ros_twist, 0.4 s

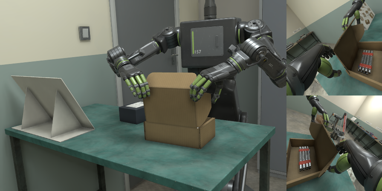R 572 -125 190, 1 34 -94, 68 69 25, 61, tips 14 9 124, 21 85 125, 4 84 125, -13 85 122, -27 87 110. L 591 118 191, 0 -34 -94, -62 74 -27, 61, tips 15 -9 124, 22 -86 125, 4 -84 125, -12 -85 121, -28 -87 110. Base. Camera 1534 389 399, -87 -46 -19, -46 89 -6

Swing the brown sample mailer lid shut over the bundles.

right_twist: {linear: {x: -0.021, y: 0.007, z: 0.003}, angular: {x: 0.00, y: 0.00, z: -0.10}}
right_gripper: {position: 0.060}
right_thumb: {thumb_x: 0.000, thumb_y: 0.003, thumb_z: 0.000}
right_index: {index_x: 0.000, index_y: 0.000, index_z: 0.000}
right_middle: {middle_x: 0.000, middle_y: 0.000, middle_z: 0.000}
right_ring: {ring_x: 0.000, ring_y: 0.000, ring_z: 0.000}
right_little: {little_x: 0.000, little_y: 0.000, little_z: 0.000}
left_twist: {linear: {x: -0.019, y: -0.073, z: 0.005}, angular: {x: 0.00, y: 0.00, z: -0.15}}
left_gripper: {position: 0.061}
left_thumb: {thumb_x: 0.000, thumb_y: 0.000, thumb_z: 0.000}
left_index: {index_x: -0.003, index_y: 0.003, index_z: 0.000}
left_middle: {middle_x: 0.000, middle_y: 0.000, middle_z: 0.000}
left_ring: {ring_x: 0.000, ring_y: 0.000, ring_z: 0.000}
left_little: {little_x: 0.000, little_y: 0.000, little_z: 0.000}
cmd_vel: {linear: {x: 0.000, y: 0.000}, angular: {z: 0.000}}
